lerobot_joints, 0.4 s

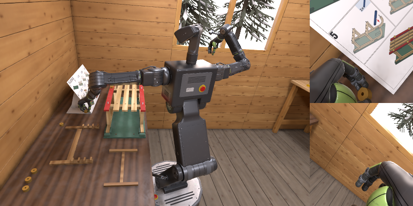R joints 84 77 -28 114 84 -115 38, 360 -401 479, 0 0 -100, 98 -18 0, 34, tips 15 22 125, 24 71 126, 6 72 126, -10 40 66, -22 39 60. L joints 82 86 -117 90 42 -45 91, 392 614 57, 1 0 -100, -58 -82 0, 19, tips 15 -28 124, 24 -61 125, 6 -64 125, -9 -41 58, -21 -40 52. Torso joints 456. Base. Camera -917 617 831, 80 -35 -48, -36 -93 7
{"right_j1.pos": 84.1, "right_j2.pos": 76.5, "right_j3.pos": -28.2, "right_j4.pos": 113.6, "right_j5.pos": 83.8, "right_j6.pos": -115.1, "right_j7.pos": 37.8, "right_grip.pos": 36, "right_thumb_x.pos": 15.2, "right_thumb_y.pos": 22.2, "right_thumb_z.pos": 124.7, "right_index_x.pos": 24.1, "right_index_y.pos": 71.1, "right_index_z.pos": 125.9, "right_middle_x.pos": 6.0, "right_middle_y.pos": 71.6, "right_middle_z.pos": 125.5, "right_ring_x.pos": -9.8, "right_ring_y.pos": 40.0, "right_ring_z.pos": 65.9, "right_little_x.pos": -21.5, "right_little_y.pos": 38.8, "right_little_z.pos": 59.8, "left_j1.pos": 82.0, "left_j2.pos": 86.4, "left_j3.pos": -117.0, "left_j4.pos": 90.3, "left_j5.pos": 41.5, "left_j6.pos": -44.5, "left_j7.pos": 91.0, "left_grip.pos": 20, "left_thumb_x.pos": 15.4, "left_thumb_y.pos": -28.2, "left_thumb_z.pos": 124.3, "left_index_x.pos": 23.6, "left_index_y.pos": -60.9, "left_index_z.pos": 125.3, "left_middle_x.pos": 6.4, "left_middle_y.pos": -64.3, "left_middle_z.pos": 125.5, "left_ring_x.pos": -9.4, "left_ring_y.pos": -40.8, "left_ring_z.pos": 57.8, "left_little_x.pos": -21.4, "left_little_y.pos": -40.3, "left_little_z.pos": 52.4, "t1.pos": 456.0, "forward.pos": 0.0, "left.pos": 0.0, "turn_left.pos": 0.0}

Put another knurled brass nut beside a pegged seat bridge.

{"right_j1.pos": 84.1, "right_j2.pos": 76.5, "right_j3.pos": -28.2, "right_j4.pos": 113.6, "right_j5.pos": 83.7, "right_j6.pos": -115.1, "right_j7.pos": 37.8, "right_grip.pos": 36, "right_thumb_x.pos": 15.2, "right_thumb_y.pos": 22.0, "right_thumb_z.pos": 124.7, "right_index_x.pos": 24.1, "right_index_y.pos": 71.5, "right_index_z.pos": 125.9, "right_middle_x.pos": 5.9, "right_middle_y.pos": 71.3, "right_middle_z.pos": 125.6, "right_ring_x.pos": -9.9, "right_ring_y.pos": 39.9, "right_ring_z.pos": 65.9, "right_little_x.pos": -21.1, "right_little_y.pos": 38.7, "right_little_z.pos": 59.3, "left_j1.pos": 89.1, "left_j2.pos": 94.2, "left_j3.pos": -106.2, "left_j4.pos": 97.6, "left_j5.pos": 50.2, "left_j6.pos": -57.5, "left_j7.pos": 74.9, "left_grip.pos": 4, "left_thumb_x.pos": 15.4, "left_thumb_y.pos": -39.2, "left_thumb_z.pos": 121.3, "left_index_x.pos": 23.3, "left_index_y.pos": -57.2, "left_index_z.pos": 124.3, "left_middle_x.pos": 6.4, "left_middle_y.pos": -58.3, "left_middle_z.pos": 123.4, "left_ring_x.pos": -10.4, "left_ring_y.pos": -41.7, "left_ring_z.pos": 57.1, "left_little_x.pos": -21.4, "left_little_y.pos": -41.3, "left_little_z.pos": 51.4, "t1.pos": 456.0, "forward.pos": 0.0, "left.pos": 0.0, "turn_left.pos": 0.0}
